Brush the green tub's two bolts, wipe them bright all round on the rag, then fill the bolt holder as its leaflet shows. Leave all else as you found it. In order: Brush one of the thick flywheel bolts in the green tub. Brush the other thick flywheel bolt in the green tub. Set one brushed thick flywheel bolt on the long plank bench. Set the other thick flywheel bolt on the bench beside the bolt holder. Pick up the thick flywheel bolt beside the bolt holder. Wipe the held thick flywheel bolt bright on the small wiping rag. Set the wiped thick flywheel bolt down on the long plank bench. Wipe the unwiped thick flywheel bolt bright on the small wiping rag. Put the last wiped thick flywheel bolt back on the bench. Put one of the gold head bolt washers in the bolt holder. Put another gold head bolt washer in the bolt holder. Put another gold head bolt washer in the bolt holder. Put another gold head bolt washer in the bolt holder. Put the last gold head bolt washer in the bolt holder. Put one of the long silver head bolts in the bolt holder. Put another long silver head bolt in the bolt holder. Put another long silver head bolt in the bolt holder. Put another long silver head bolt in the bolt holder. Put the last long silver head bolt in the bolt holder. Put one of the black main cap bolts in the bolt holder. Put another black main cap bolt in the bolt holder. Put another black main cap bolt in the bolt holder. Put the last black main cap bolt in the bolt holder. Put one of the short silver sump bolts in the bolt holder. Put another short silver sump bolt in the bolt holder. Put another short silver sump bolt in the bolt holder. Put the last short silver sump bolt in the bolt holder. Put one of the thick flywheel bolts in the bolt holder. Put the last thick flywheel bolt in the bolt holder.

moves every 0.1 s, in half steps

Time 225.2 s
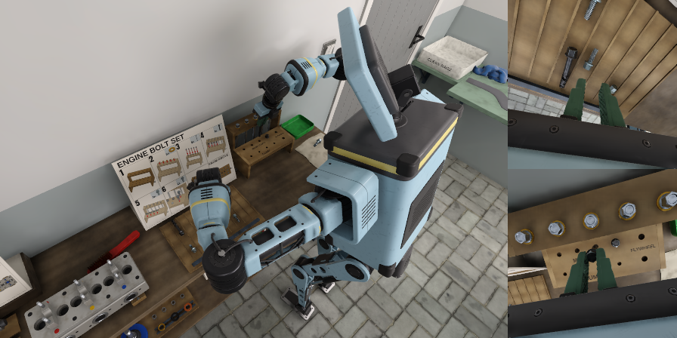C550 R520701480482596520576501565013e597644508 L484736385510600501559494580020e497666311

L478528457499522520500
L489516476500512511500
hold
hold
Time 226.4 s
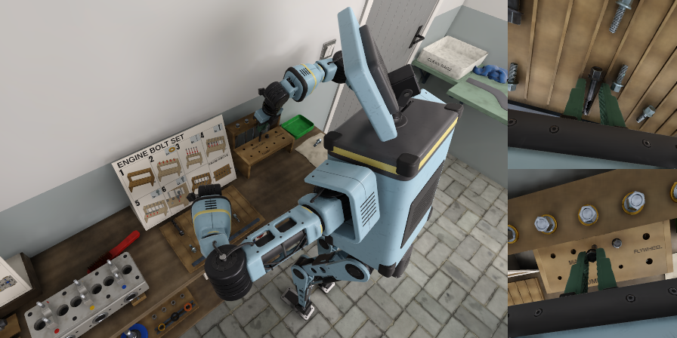C550 R521709479482596521576501565013e596648509 L479748379500600500568500574020e498667309

R500508500
R500504500
hold
R500500500
hold
R500502500 L500500500500500500480
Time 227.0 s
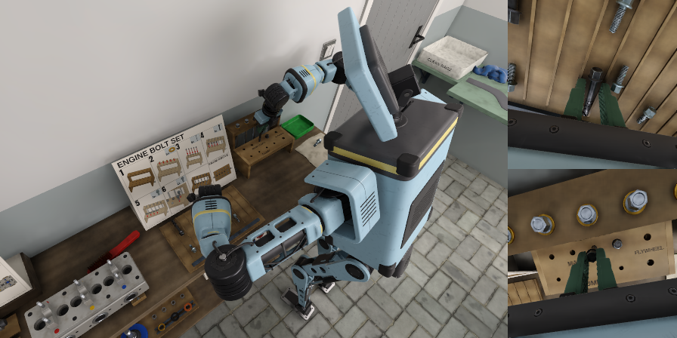C550 R521710479482596521576501565013e596649509 L479748379500600500568500574020e498667310

R500516500
R502534499e497512499
R502552499e497520499
R502560499
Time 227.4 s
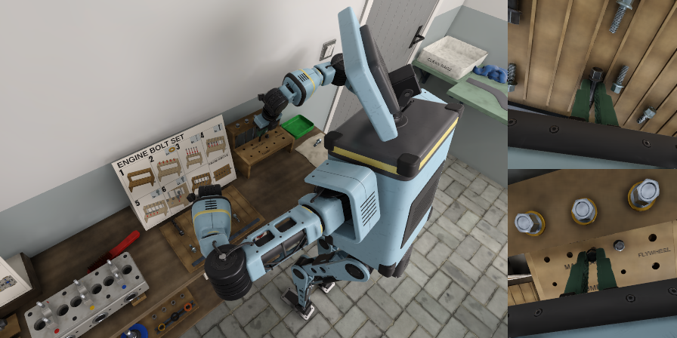C550 R521717479481596521576501565013e596652509 L478748379500600500568500574008e498667310

R502550499
R501532497500500500500 L500498500
R501516497 L500486500
R502506499500500500513 L501470502
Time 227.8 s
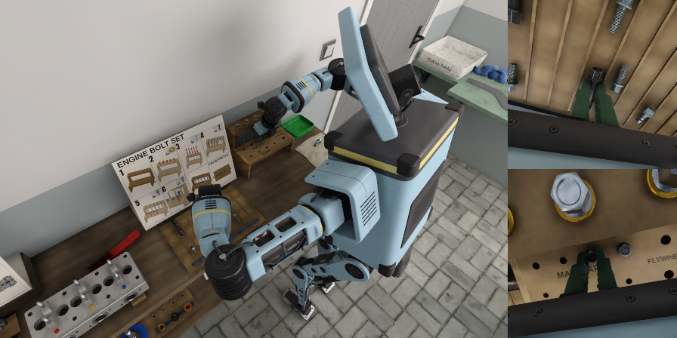C550 R521724479481596521576501565013e595656509 L479747379500600500568500574008e498667309

L507450514506506500500
R500498500 L514436533515514501500
R500484500 L525438563527524503500
R497470497497498499504 L539450588537534503500
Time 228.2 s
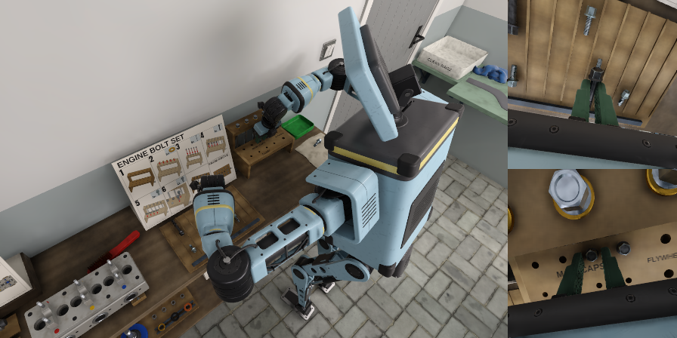C550 R521724479481596521576501565026e595656509 L482735387499599511575493566008e499664308

R487454481486488503500 L545456599541540502500
R475440462472478506500 L545454601542540504500
R471438449464470507500e507496506 L545452601544540503500
R467442444458466509500e503506503 L546454598544540503500
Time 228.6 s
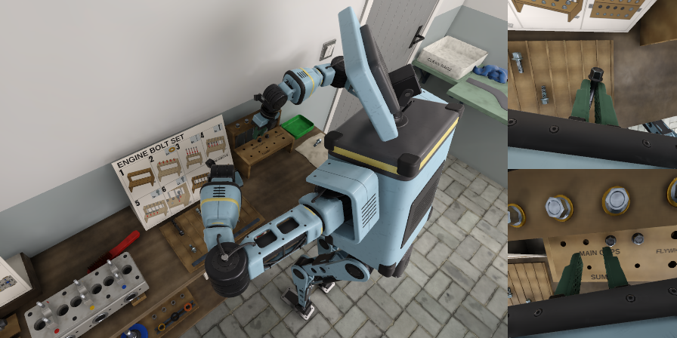C550 R517712472476597500565515575030e597654510 L491725409505591541591479536008e497665311

R465442440457464509500 L546452598544540503500
R465440440456464508500 L546452596542540504500e479508535
R467440438456464508500 L544454590539538503500
R469442439457466509500 L540456581537534501500
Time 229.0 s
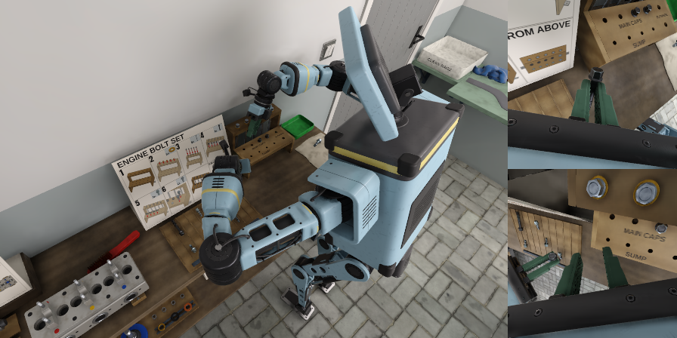C550 R509699458476589462541545579030e594659508 L502714430519575563597476500008e493668318

R478470440467472508500 L530470559528524500500
R486498443477480506500 L517482536518516502500
R495516457 L508490516509508501500
R501520474496498501500
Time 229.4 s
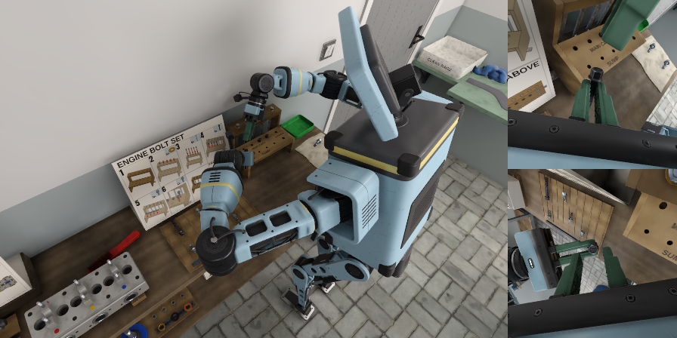C550 R506696447480579443527561575030e590665503 L506710439528565570596478483008e491670323

R502514487
hold
hold
hold
R502512493
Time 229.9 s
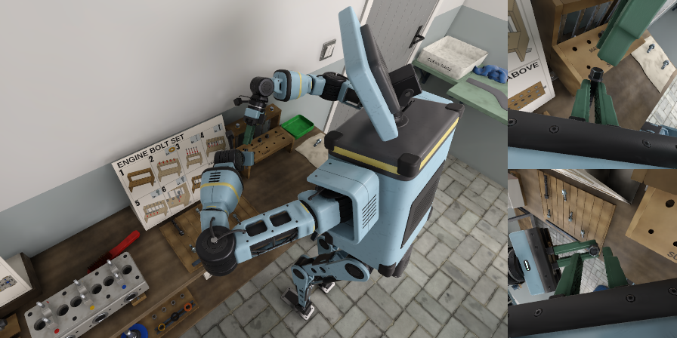C550 R506698445479579442527561574030e590666502 L506710439528565570596478483008e491670323

R502522487
R500524483
R501518485
R501510491
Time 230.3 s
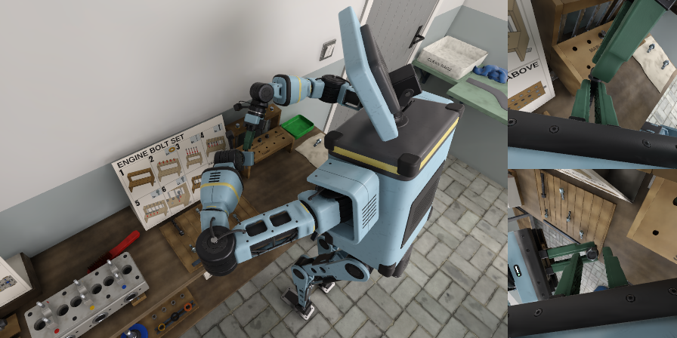C550 R506702442479579442527561574030e589669501 L506710439528565570596478483008e491670323

hold
R500500500
R500500500500500500470
hold
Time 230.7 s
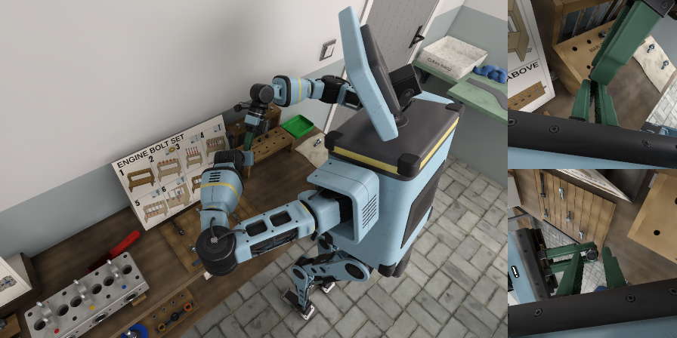C550 R506703442479579442527561574020e589669501 L506710439528565570596478483008e491670323

hold
hold
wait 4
L500500500500500500517
hold
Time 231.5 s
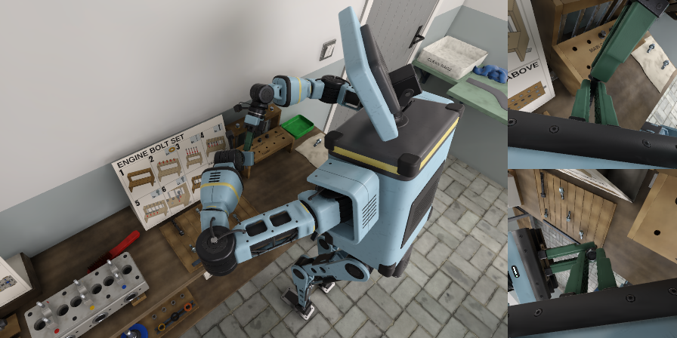C550 R506703442479579442527561574013e589669501 L506710439528565570596478483008e491670323

hold
hold
L497494492
L493484481
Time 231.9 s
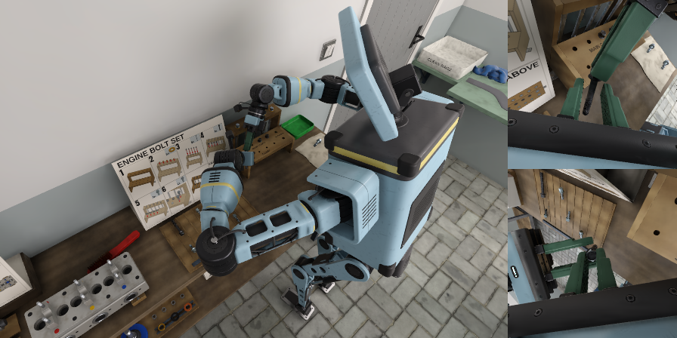C550 R506703442479579443527561574013e589669501 L506709439528565570596478483025e491670323

R501498504504502499500 L475488460494494500495
R502498512509508497500 L447508436481484501500
R503498526518516496500e507466512 L426528421470476500500
R506496545528524494500e511450517 L417546418466472500500
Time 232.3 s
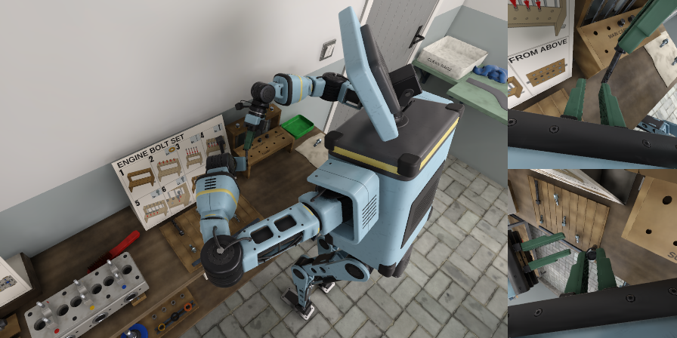C550 R507703445478584450533555577013e590665503 L496710426520574564597477496020e495666314

R509492559536530493500e509440514 L414554416463470499500
R511492564542534491500 L413556415461468499500
R511490566543536491500 L415556414460468500500
R511490566543536491500 L415556414461468499500
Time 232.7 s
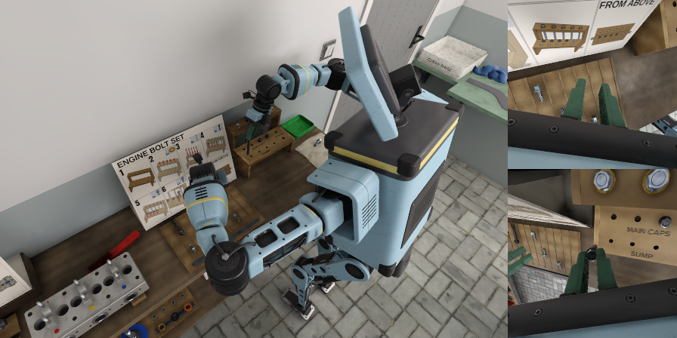C550 R509701458474595483555529578013e591652504 L477722407508589544594479526020e498664310

R513490565542534491500 L415554414461468499500
R514490563540532492500 L415554414460468500500
R512496549531526493500 L419554417462470501500
R506510528518516496500 L421552418464470500500e487508522
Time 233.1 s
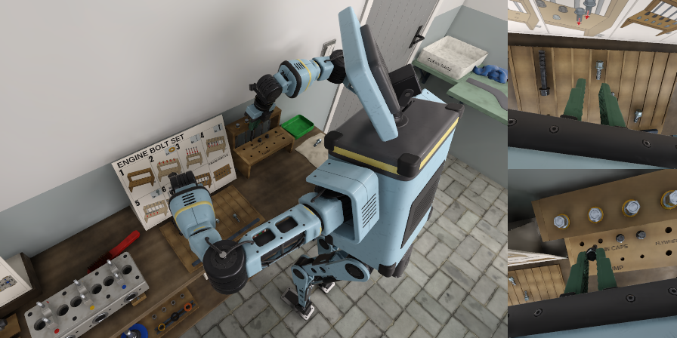C550 R512699471480597516574504567013e590643501 L459734388501598518585490552020e496666312

R502516512508506497500 L434542430468476501500e486508524
L453526453477484500500e486508524
R500502500e499494498 L474516475487490500500
L490506491
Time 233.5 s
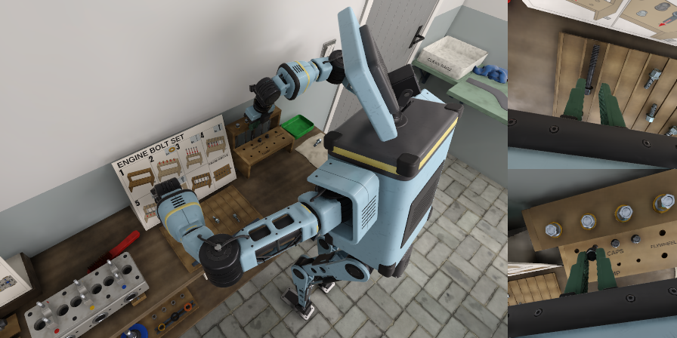C550 R512702473482596520576501565013e589643500 L448740376500600501577499564020e494668316

hold
L500500500498500501500
hold
hold
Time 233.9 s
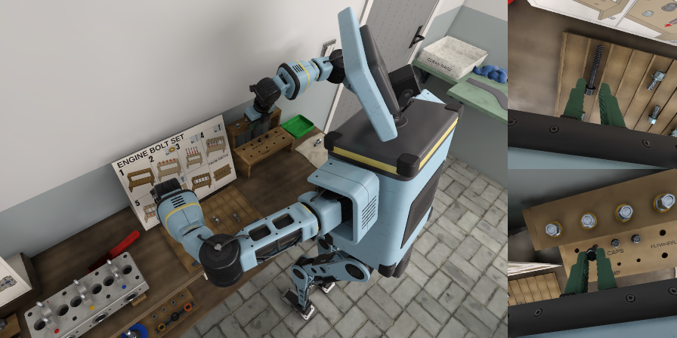C550 R512701473481596520576501565013e589643500 L448741376500600500576500565020e494668317

R504512494501502502500 L496506506
R507524491 L493516509
R504528494 L496526506
R500526500 L498530501
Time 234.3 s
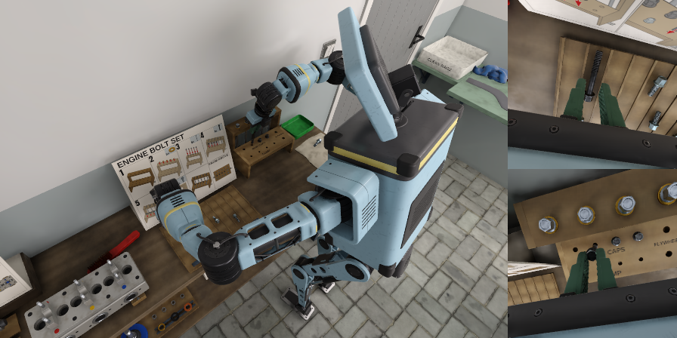C550 R513705472481596520576502565013e589645500 L447744377500600500576500565020e493669319

R499522503 L500528500
R498516505 L500520500
R499512503 L500510500
R500510500
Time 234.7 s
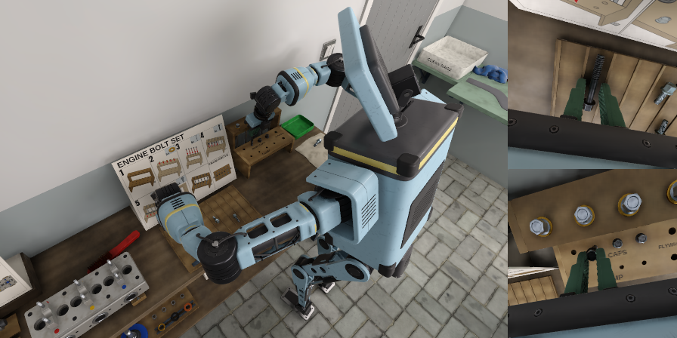C550 R512709472481596520576502565013e589647501 L447748377500600500576500565020e493671319

R500506500
hold
hold
hold
R500516500 L500500500500500500479
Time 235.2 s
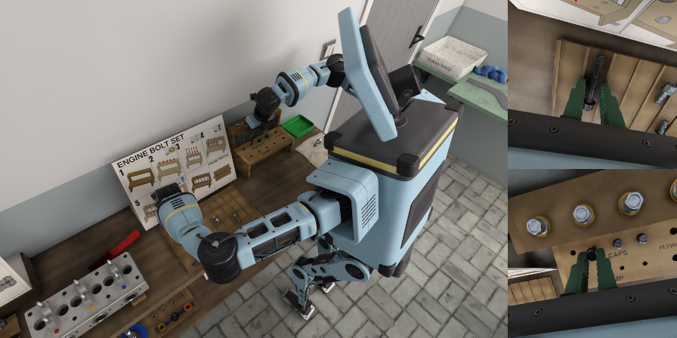C550 R512710472481596520576502565013e589648501 L447748377499600500576501565021e493671319

R500534500
R500552500
R500560500e494526496
R500550500
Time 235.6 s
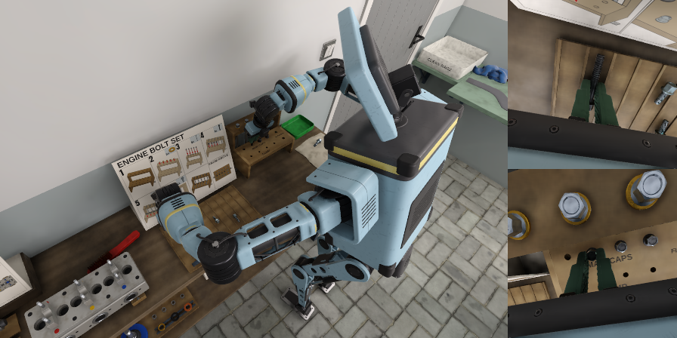C550 R512721472481596520576502565013e588653500 L447748377499600500576501565008e493670319

R500532500 L500498500
R500516500 L502486499
R500506500500500500513 L503468501501498497500
L513450512502492493500
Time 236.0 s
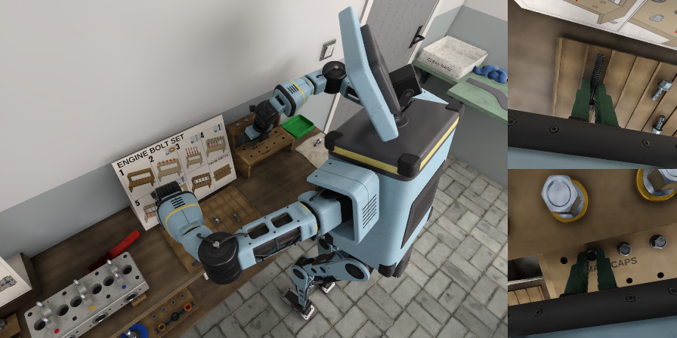C550 R512724472481596520576502565017e588655500 L447745377500600500576500565008e493669319

R500502500 L528436530501484485500
R500482500 L551438552501470474500
R502464493499500504504 L571450572501458468500
R502442470496502518500 L579456577501456463500
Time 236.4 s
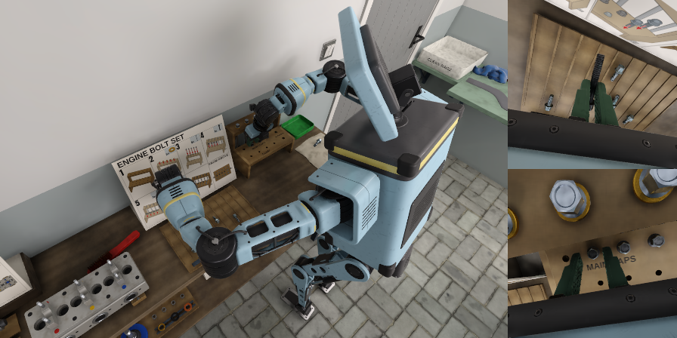C550 R513721471480596520576503565030e588653500 L458732388516599503559488580008e491669322

R502422442491506533500e520456518 L580456579503454461500e486500533
R505416421487508541500 L580454579503454461500e489500528
R506416413487508545500 L578454580503454463500e490502525
R506416411486508550500 L577454583503454463500e492504520
